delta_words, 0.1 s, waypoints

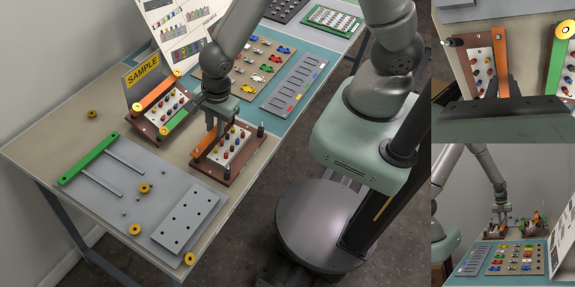R 10 695 630, 0 100 0, -83 0 56, 21. Base. Camera 755, 1 77 64, 100 -2 0

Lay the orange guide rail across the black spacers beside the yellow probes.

R up 6 tipleft 1 open 7 B500501500
